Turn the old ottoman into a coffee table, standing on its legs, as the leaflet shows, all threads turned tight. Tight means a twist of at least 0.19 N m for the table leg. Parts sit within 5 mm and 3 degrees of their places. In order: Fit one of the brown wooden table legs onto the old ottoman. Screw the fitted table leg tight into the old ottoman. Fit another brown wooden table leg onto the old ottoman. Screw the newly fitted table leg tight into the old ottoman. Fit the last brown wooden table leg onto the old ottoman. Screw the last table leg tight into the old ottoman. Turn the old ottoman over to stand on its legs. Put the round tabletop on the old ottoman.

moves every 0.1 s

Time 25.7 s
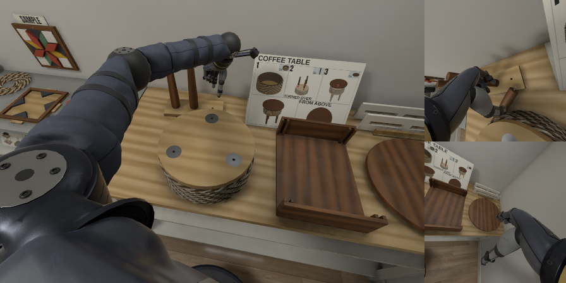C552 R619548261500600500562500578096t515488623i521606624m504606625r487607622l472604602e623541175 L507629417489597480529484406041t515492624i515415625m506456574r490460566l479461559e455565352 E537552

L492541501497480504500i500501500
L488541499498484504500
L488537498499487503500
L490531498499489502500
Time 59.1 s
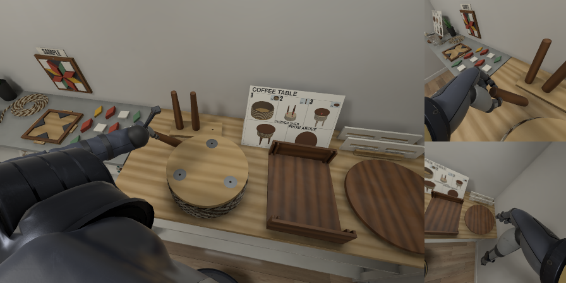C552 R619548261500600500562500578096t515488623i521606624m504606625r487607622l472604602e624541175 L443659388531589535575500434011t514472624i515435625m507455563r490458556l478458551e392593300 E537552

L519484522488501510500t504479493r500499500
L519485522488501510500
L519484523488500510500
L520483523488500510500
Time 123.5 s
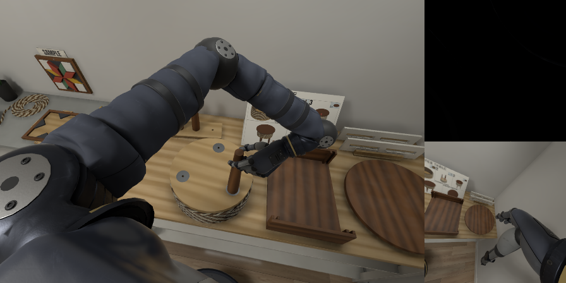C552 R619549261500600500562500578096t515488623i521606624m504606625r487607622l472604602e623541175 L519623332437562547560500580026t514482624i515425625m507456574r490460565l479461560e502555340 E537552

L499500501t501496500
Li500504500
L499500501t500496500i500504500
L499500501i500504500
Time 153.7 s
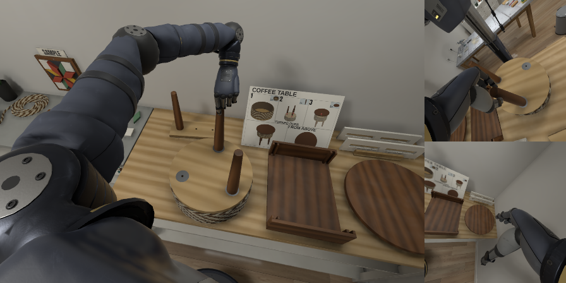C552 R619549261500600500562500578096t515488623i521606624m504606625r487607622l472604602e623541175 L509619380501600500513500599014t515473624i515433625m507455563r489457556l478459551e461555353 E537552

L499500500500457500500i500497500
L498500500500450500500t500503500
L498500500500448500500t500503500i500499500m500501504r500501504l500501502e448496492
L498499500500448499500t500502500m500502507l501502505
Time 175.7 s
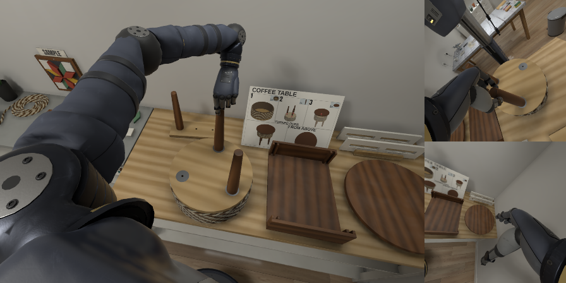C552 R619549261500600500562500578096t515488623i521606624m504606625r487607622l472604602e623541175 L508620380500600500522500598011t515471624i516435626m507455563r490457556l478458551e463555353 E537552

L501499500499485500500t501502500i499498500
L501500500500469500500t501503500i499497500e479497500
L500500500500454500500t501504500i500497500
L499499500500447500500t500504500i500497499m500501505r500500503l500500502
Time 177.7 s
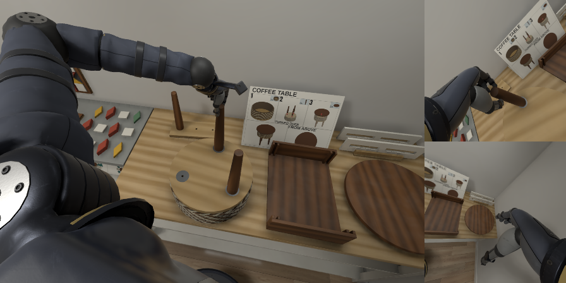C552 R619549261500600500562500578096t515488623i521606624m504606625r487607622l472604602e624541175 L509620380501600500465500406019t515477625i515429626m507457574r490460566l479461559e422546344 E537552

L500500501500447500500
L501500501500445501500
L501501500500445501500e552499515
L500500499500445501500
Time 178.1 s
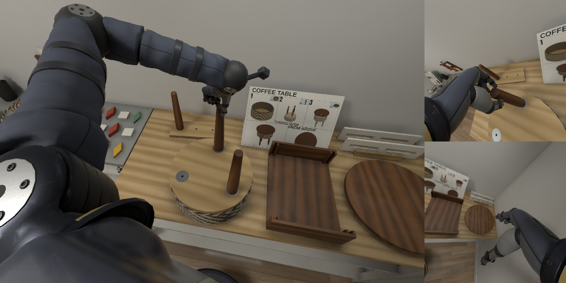C552 R619549261500600500562500578096t515488623i521606624m504606625r487607622l472604602e623541175 L509620380501600501535500406019t515477625i515429626m507457574r490460566l479461559e441545351 E537552

L500500499499447501500
L500501499499456501500e534505504
L500501499499467501500
L500500499499483500500
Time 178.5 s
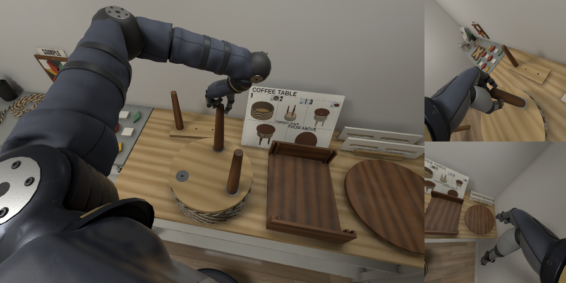C552 R619549261500600500562500578096t515488623i521606624m504606625r487607622l472604602e623541175 L509619380500600501586500449019t515477625i515429626m507457574r490460566l479461559e455546353 E537552

L500500499499495500500
hold
hold
Lt500493500i500506500
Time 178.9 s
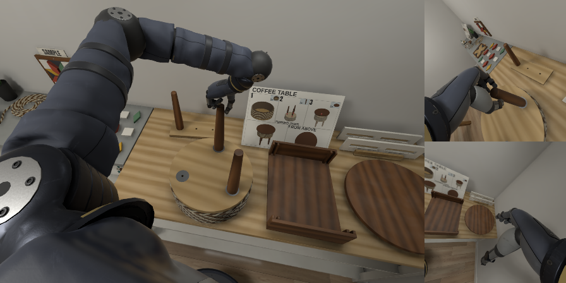C552 R619549261500600500562500578096t515488623i521606624m504606625r487607622l472604602e624541175 L509619380500600500587500450019t515477625i515429626m507457574r490460566l479461559e457547353 E537552

L500500500500501500500t500492500i500509500
L500500500500502500500t500493499i500506499m500500499
L499500500500503500500t501491497i501508497m500500497r500500497l500500498
L499500500500504500500t501490497l501500497
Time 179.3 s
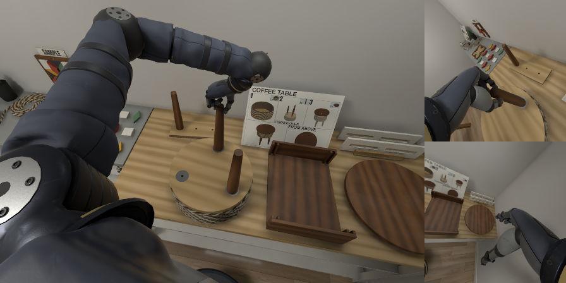C552 R619549261500600500562500578096t515488623i521606624m504606625r487607622l472604602e623541175 L509620380500600500585500447012t515472624i515434625m507457572r490460564l479461558e456546353 E537552

L499500500500506500500t501489497i502510497m500500497r500500497
L499499500500507500500i501509498m500500497r500500497l501499497
L499499500500511500500m500500497r500500497
L500500500500527500500m500500497l500500498
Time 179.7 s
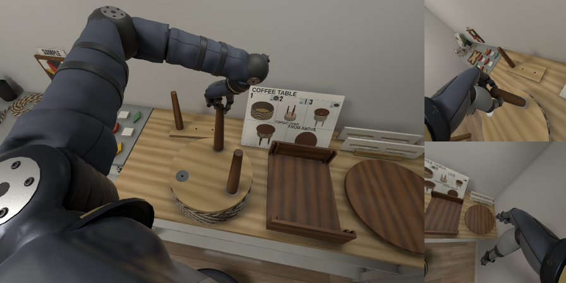C552 R619549261500600500562500578096t515488623i521606624m504606625r487607622l472604602e623541175 L509620380500600500576500434011t516472624i515435625m507457569r490460560l479460555e453546353 E537552

L499500500500544500500t499489497m500500497r500500497l500500498e467493496
L499499500500553500500
L498500500500555500500m500500497r500499497l500499498
L499500500500555499500e451499485
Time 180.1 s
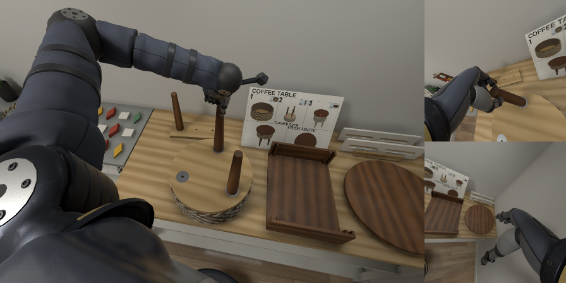C552 R619550261500600500562500578096t515488623i521606624m504606625r487607622l472604602e623542174 L509621380499600500508500400011t517472624i515435625m507456565r490459558l479460552e437546350 E537552

L499500500500554499500
L499500500500550499500t497490498m500499498r499499499l500499499
L499500500500546500500
L499500500500541500500
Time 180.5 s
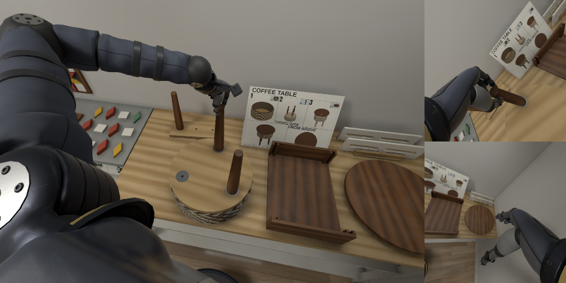C552 R619549261500600500562500578096t515488623i521606624m504606625r487607622l472604602e623541175 L509620380499600500440499420011t516471624i515434625m507456563r490458556l478459551e421546344 E537552

L499500500499536499500i502510498r500498499l500499499e486497492
L499500501499532499500
L499500501500530499500
L499500501500529499500
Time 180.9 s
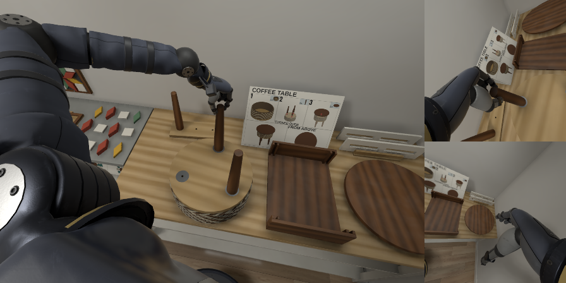C552 R619549261500600500562500578096t515488623i521606624m504606625r487607622l472604602e623541175 L509620380499600501410500457011t516471624i515434626m507456563r490457556l478458551e417545342 E537552

L499500501499529500500e500511501
L499500501499530500500
L499501501499532500500
L500500501499537500500
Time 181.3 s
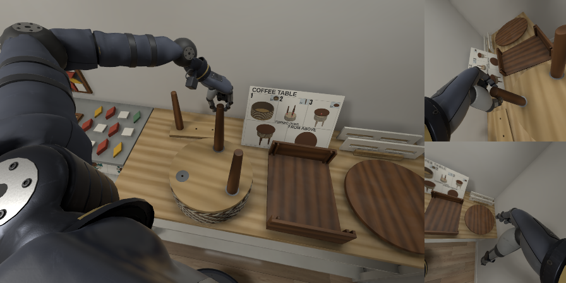C552 R619549261500600500562500578096t515488623i521606624m504606625r487607622l472604602e623541175 L508620380499600501400499501011t515471624i515433626m507456563r490457556l478458550e419549343 E537552

L500500500499541500500
L500501500499547499500
L500501500499552500500e543505517
L500500500499554500500
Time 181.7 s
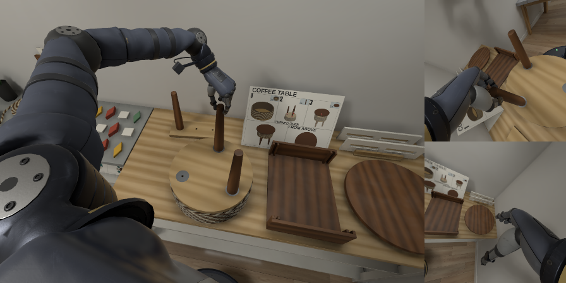C552 R619549261500600500562500578096t515488623i521606624m504606625r487607622l472604602e624541175 L508620380500600501425500567011t515470624i515433626m507456563r490457556l478458550e432553349 E537552

L501500501500555500500
L501500500500555501500e556502510
L501500500500555501500
L502500500500549501500
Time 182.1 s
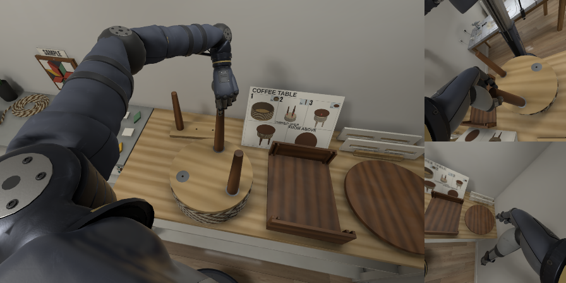C552 R619549261500600500562500578096t515488623i521606624m504606625r487607622l472604602e624541174 L508620380501600500496500600010t517470624i516435626m507456563r490457556l478458550e455555353 E537552

L503500500500539501500t496492498
L503500500500525500500
hold
hold
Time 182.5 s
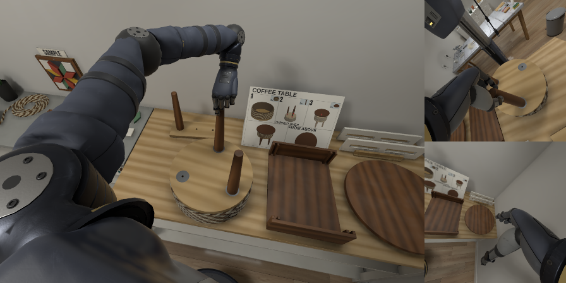C552 R619550261500600500562500578096t515488623i521606624m504606625r487607622l472604602e624541174 L508620380501600500525500597009t518470624i516435625m507456563r490457556l478458550e463555353 E537552

L504500499502504505500t494493498e511494499
L504501499503508509500t497497499i500504499
L506502499505512515500t501500500i500499500
L506503498508516520500t501502500i500497500
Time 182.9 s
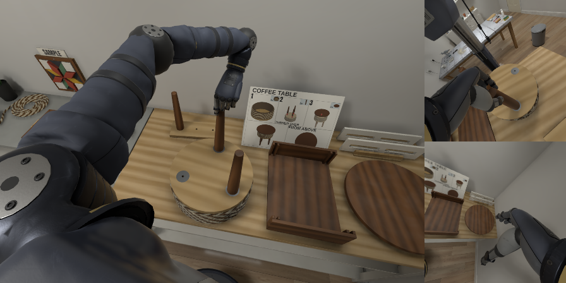C552 R619549261500600500562500578096t515488623i521606624m504606625r487607622l472604602e624541174 L508621380485599506538500592010t518471625i516435625m507456563r490457556l478458550e470554352 E537552

L505504498512520524500t500503500i500496500
L503504498515522526500t500504500i500496500
L501504498517522525500t499510500i500491500m500501504r500501502l500501501e528496493
L500504498518522522500t498509500m500501507r500502506l501502505e523496494
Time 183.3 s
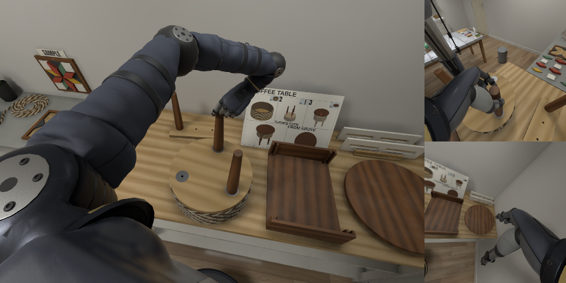C552 R619549261500600500562500578096t515488623i521606624m504606625r487607622l472604602e623541175 L508622381458583536566500575021t518478625i516427625m507456565r490457557l478459551e482553349 E537552

L500503499517519518500m499501507r500501504l500502504e518498495
L501502498515516514500t498502500i499499500m499500506r500503504l501501506
L501501498511512510500m499500504r500502504
L501501499508508507500t499500500m500500503l501501504
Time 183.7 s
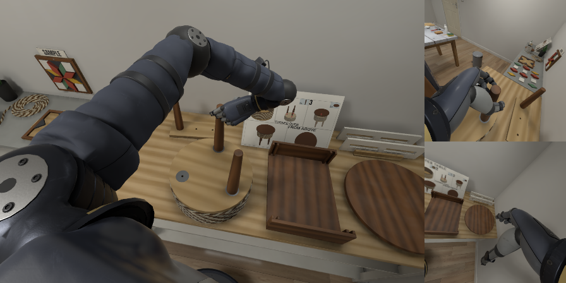C552 R619549261500600500562500578096t515488623i521606624m504606625r487607622l472604602e623541175 L508622381455565561581500559026t515482625i515425625m506457573r490461563l479460558e488552347 E537552

L500501499505504504500l500500502
Lr500500502
L499500500l500500501
Lr500499501
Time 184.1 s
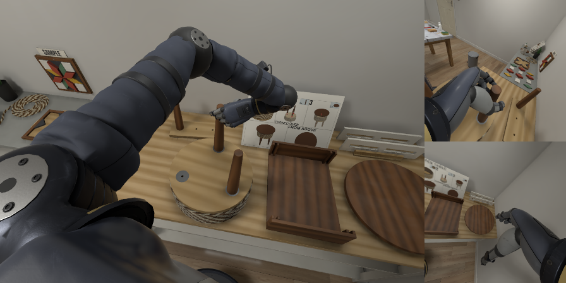C552 R619549261500600500562500578096t515488623i521606624m504606625r487607622l472604602e623541175 L508622381455562564582500557026t515482625i515425625m506457574r490461565l478461559e489553346 E537552

Lt500495500i500504500r500499501
L500500501i500505500
Lt500495500i500505500
L500500501499501499500t500495500i500505500
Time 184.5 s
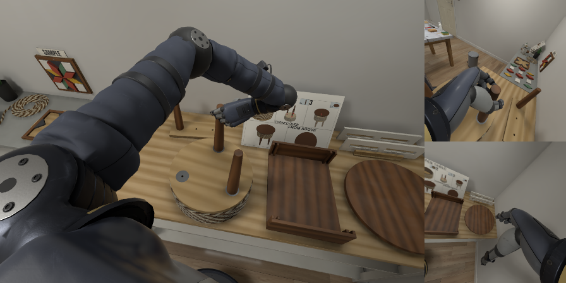C552 R619549261500600500562500578096t515488623i521606624m504606625r487607622l472604602e623541175 L508622381455562564582500557019t515477625i515429625m506457574r490460566l478461560e489553347 E537552

Lt500495500i500505500
L499500501t500495500i500505500
Lt500495500i500505500
L499500501500501500500t499495500i500505500
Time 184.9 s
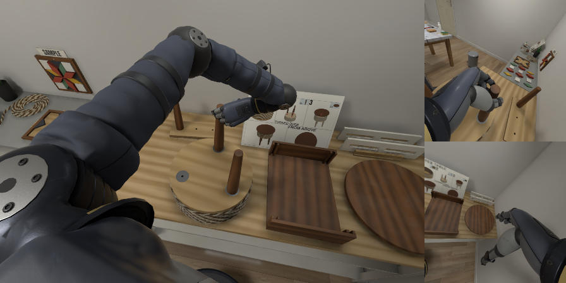C552 R619549261500600500562500578096t515488623i521606624m504606625r487607622l472604602e623541175 L508622382456563564582500557010t515471625i515435626m506457574r490460566l478461560e489552347 E537552

Lt499495500i500506500
L498500501500502500500t500495500i501506500
L498500501500503500500t500499499i500502499
L498500502500504500500t501486495i502513495m500499500r500500499l501500499
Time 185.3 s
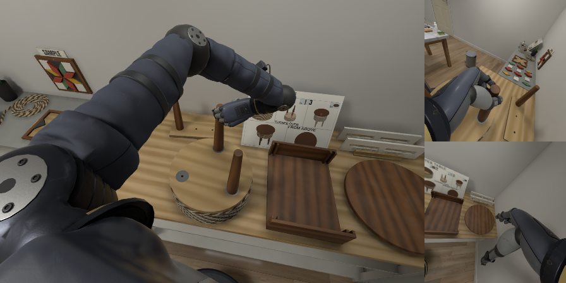C552 R619549261500600500562500578096t515488623i521606624m504606625r487607622l472604602e623541175 L508622382458563566585500553005t515468625i515438626m506457573r490460566l478461560e488552347 E537552

L498499502500505500500t503474489i505525489m500500498r500500497l501500497
L498499502500508500500t504466484i507532484m500500497
L498499502500512500500t503468485i506530485m500500497r500500497l501500497e496488501
L499498501500515500500m500500497r500500497l501500497
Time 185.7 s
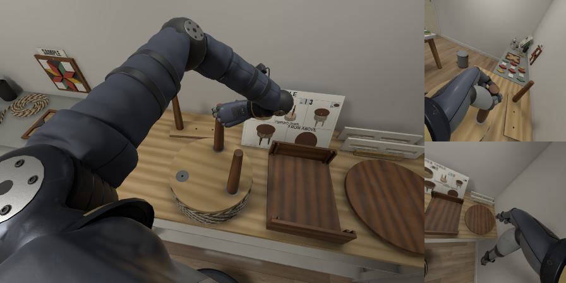C552 R619549261500600500562500578096t515488623i521606624m504606625r487607622l472604602e623541175 L507622382466563570590500543000t518463623i516445623m506456567r490460563l479461557e487549347 E537552

L500497500500517500500i505524487m500499498
L500497500500513499500t500471486m500499498r500500497l500500498
L500497499499509499500m500500498r500500497l500500498
L500496498499507500500
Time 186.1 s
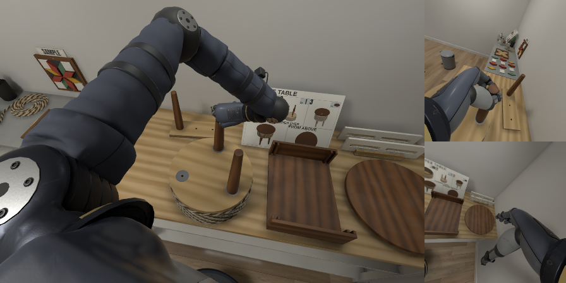C552 R619548261500600500562500578096t515488623i521606624m504606625r487607622l472604602e623541174 L508622383481562576597500524000t518462622i517448622m506453562r490460559l479461554e484545348 E537552

L500497498499506500500t500472486i504521489r500499498l500499498
L500497498499506499500
L500497498499506499500t500473487
L500497498499506500500t499476489i503517491r499499499l500499499
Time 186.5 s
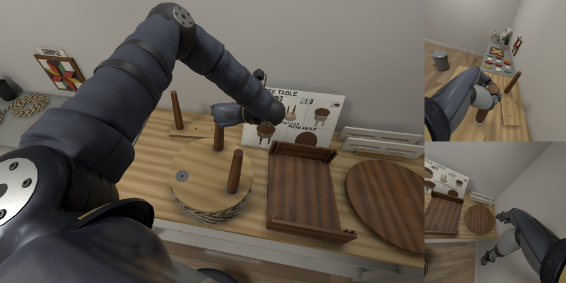C552 R619549261500600500562500578096t515488623i521606624m504606625r487607622l472604602e623541175 L508622383488562578599500515000t518462622i517448622m506454562r491459557l479460552e482543348 E537552

L500497498499507500500t499473487i504520490
L500497498499507499500t500472486l500499499
L500497498499506499500t499472486r500499499l500499499
L500497498499506500500t499473487i504520489
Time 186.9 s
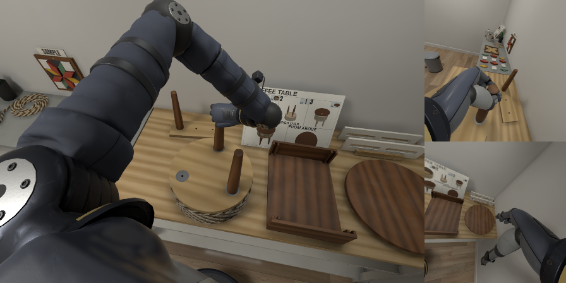C552 R619549261500600500562500578096t515488623i521606624m504606625r487607622l472604602e623541174 L509622383495562578600500506000t518462622i517448622m506454561r490458556l478458551e480542349 E537552

L500497498499507500500
L500497497499507500500
L500499499500498500500
hold
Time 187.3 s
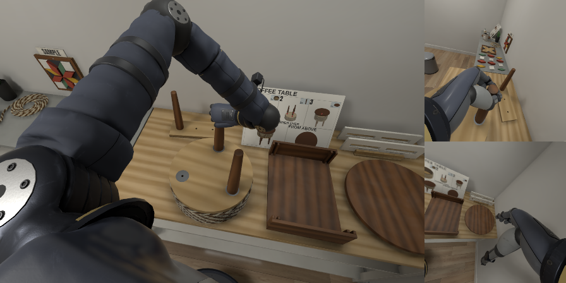C552 R619548261500600500562500578096t515488623i521606624m504606625r487607622l472604602e624541175 L509622383496561579600501504000t518462622i517449622m506453561r490458556l478458551e480542349 E537552

hold
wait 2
Lt499483493i502512495m500501501r500499500
L500499498t499497499i500502499m500500501r500499500
Lt500501500i500499500r500501500
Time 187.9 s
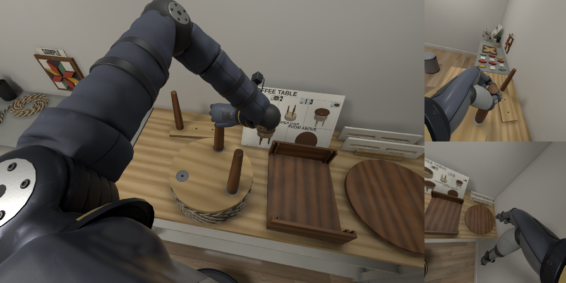C552 R619549261500600500562500578096t515488623i521606624m504606625r487607622l472604602e623541175 L509622383496561579600500504000t518463623i518448622m506453562r490457556l478458551e480542349 E537552

Lt500502500i500498500r500501500
Lt500503500i500498500
Lt499507500i499493500m500501502r500500501l500501501
Lt498518501i498479502m500501504r500502503
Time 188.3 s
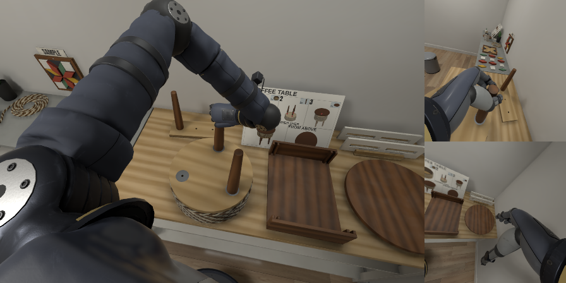C552 R619549261500600500562500578096t515488623i521606624m504606625r487607622l472604602e623541175 L509622383496562579600500504003t518467623i517444623m506454563r490458556l478458551e480542349 E537552

Lt498523501i498468501m500502508r500501506l500501504
Lt498518501i499477502m500502508r500501504l501503505
Li500491501m500501508r500500503l501501506
Li500500501m500500505r500500502
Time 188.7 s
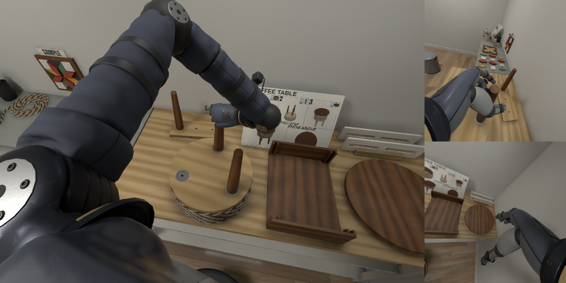C552 R619549261500600500562500578096t515488623i521606624m504606625r487607622l472604602e623541175 L509622383496562579600500504037t516488624i515415625m506456569r490460561l478461555e480542349 E537552

Lm500500506r500500502l500499503
Lm500500506r500500502l500500502
Lm500499507r500500502
L498502503m500499507r500500502
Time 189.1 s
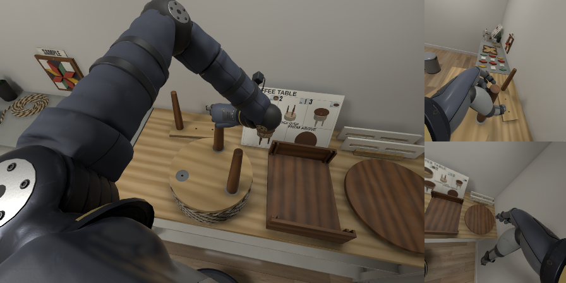C552 R619549261500600500562500578096t515488623i521606624m504606625r487607622l472604602e623541176 L509621383496562579600500504038t516490624i515416626m506457573r490460564l478461559e480542350 E537552

L498502502m500498506r500500502
L498502501
L498502500m500498504
L498502499
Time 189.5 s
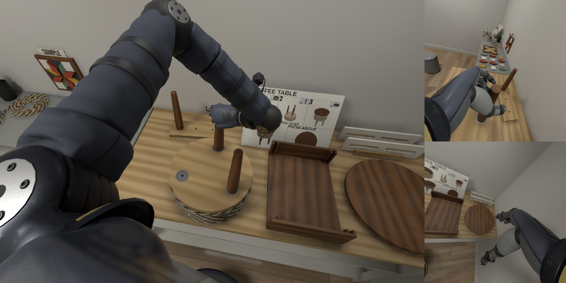C552 R619549261500600500562500578096t515488623i521606624m504606625r487607622l472604602e623541175 L509622382496562579600500504038t516490624i515416626m506456578r490460566l478461559e480542349 E537552

L499501498
L499500497
L500500497m500501497
Lm500501496
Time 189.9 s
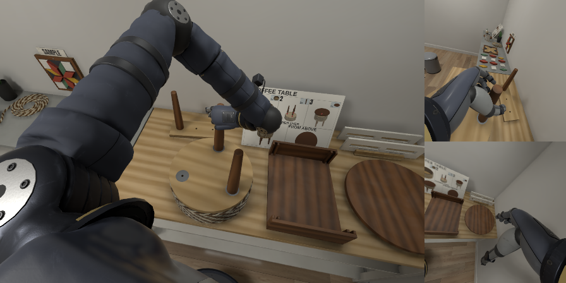C552 R619549261500600500562500578096t515488623i521606624m504606625r487607622l472604602e623541175 L509622381496562579600500504038t516490624i515416626m506456578r490460566l478461559e480542349 E537552

Lm500501496
hold
L500500500500498500500t500495500i500504500
L500500501500494500500
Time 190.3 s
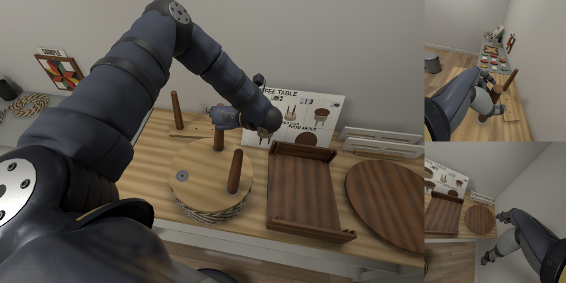C552 R619548261500600500562500578096t515488623i521606624m504606625r487607622l472604602e624541175 L509622380495562578600500507035t516488624i515418626m506457575r490460566l478461559e481542349 E537552

L501499501500489500500i500504500
L502499502500482500500t500496500i500505500
L502499502500478500500t500499500i500502500
L501499502500478500500t500489499i501512498m500500498r500500499l500500499
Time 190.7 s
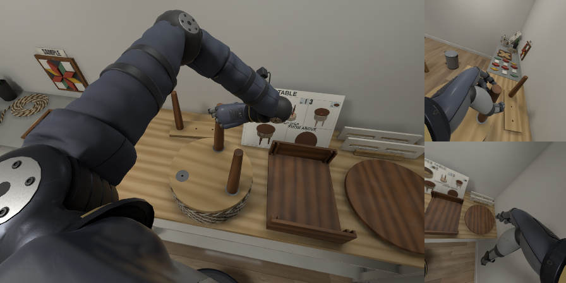C552 R619549261500600500562500578096t515488623i521606624m504606625r487607622l472604602e623541175 L508621381474562574594500533029t516484624i515423626m506457575r490460566l478461559e484546348 E537552

L501499502500481499500t499500500i500502499m500500499r499500500l501500500
L501500501500485499500t500489499i501512498m500500498r500500499l501500499
L500500500500489500500t500503501i499496501m500500501r500500501l500500501
Li499496501
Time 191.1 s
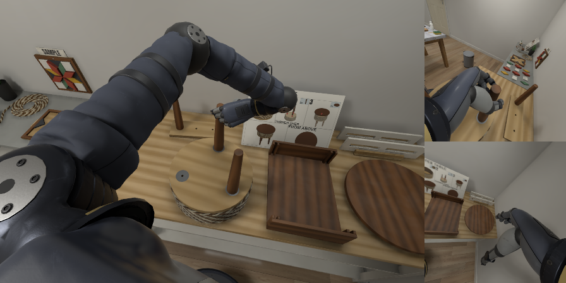C552 R619549261500600500562500578096t515488623i521606624m504606625r487607622l472604602e623541175 L508621381459562567585500552020t515478624i516429625m506457573r490460566l479461559e488551347 E537552

hold
hold
hold
L499500501t500493500i500505500
L498499501500501500500
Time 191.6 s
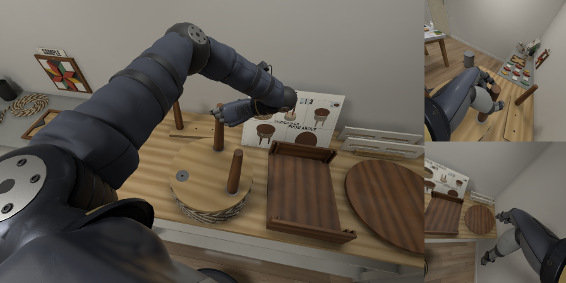C552 R619549261500600500562500578096t515488623i521606624m504606625r487607622l472604602e623541175 L508621381460562567586500552021t515479625i515427626m506457574r490460566l478461560e488551347 E537552

Li500505500
L499500501t500494500i500506500
Lt500495500
L500500501500501500500t500495500i500506500
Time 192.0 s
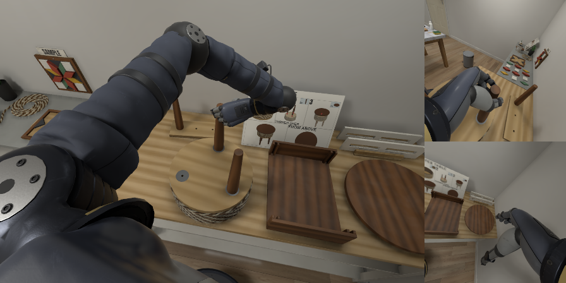C552 R619549261500600500562500578096t515488623i521606624m504606625r487607622l472604602e623541175 L508621382460562568586500551011t515471625i515433626m506457574r490460566l478461560e488551347 E537552

L499500501t499495500i500506500
L499500502500501500500t499495500i500506500
L499500502500502500500t500499500i501506500
L498500502500503500500t500500499
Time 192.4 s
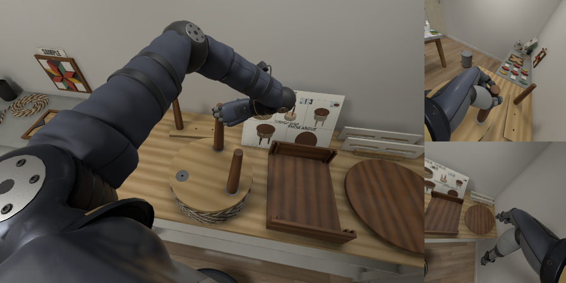C552 R619549261500600500562500578096t515488623i521606624m504606625r487607622l472604602e623541175 L508621382462562569587500548006t515469625i516439626m506457574r490460566l478461560e487550348 E537552

L498500502500503500500t501485495i502513495m500500499r500500498l501500499e499495500
L498500503500505500500t502472489i504524489m500500497r500500497l501500497e499493500
L498500503500509500500t504464483i506532483m500500497
L499499502500512499500i506529485m500500497r500500497l501500497
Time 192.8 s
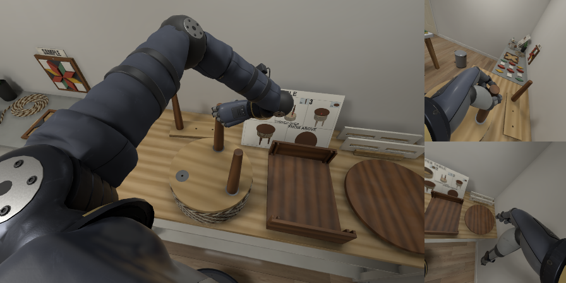C552 R619549261500600500562500578096t515488623i521606624m504606625r487607622l472604602e623541175 L508621383469562572592500539000t517464623i517445624m506456569r490460564l479461557e486548348 E537552

L499498502499515500500t503467484m500500497r500500497l501500498
L499498501499517500500t501471487i504523488m500500497r500500497l500500498
L499497500499518500500t501469485i505525486m500500498r500500497l500500498
L499497500499519500500i505524487m500500498r500500497l500500498
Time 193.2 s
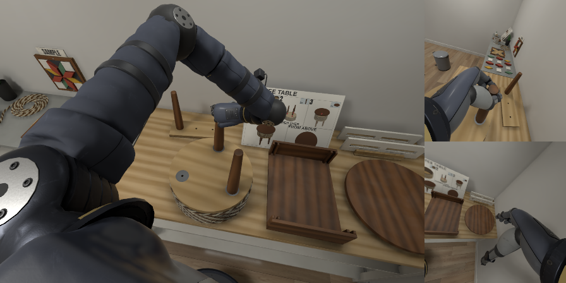C552 R619549261500600500562500578096t515488623i521606624m504606625r487607622l472604602e623541175 L508622383488562578599500515000t518462623i517448623m506454563r490460560l479460555e482544348 E537552

L500497499499519499500m500501499l500499498
L499497498499519499500t501471486i504521489r500499498l500499498
L499497498499519500500e481493503
L499497498499519500500e477498504
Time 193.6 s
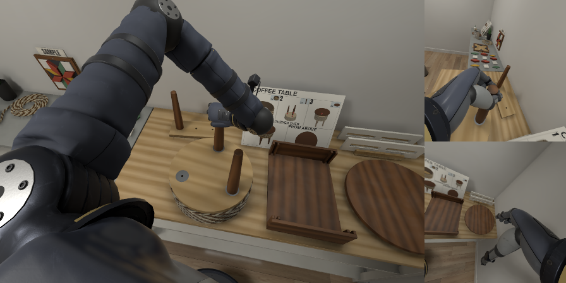C552 R619548261500600500562500578096t515488623i521606624m504606625r487607622l472604602e623541175 L509622383510562578599501487000t519462623i517449622m506454561r491459558l479459552e476540349 E537552

L499497498499519499500t499472486r499499499l500499499e473498504
L499497498499518499500e471500504
L499497498499514500500
L498497498499510500500r500499499l500499499e483500501
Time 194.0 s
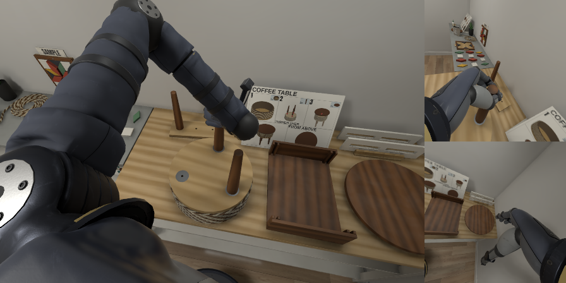C552 R619549261500600500562500578096t515488623i521606624m504606625r487607622l472604602e623541174 L510622383527562574594500465000t520461622i517449622m506455560r490459557l478458552e467541351 E537552

L498497498499508500500
L498497498499507500500e484500501
L498497498499507500500
L498497498499507500500t497473487r500499499e484500501
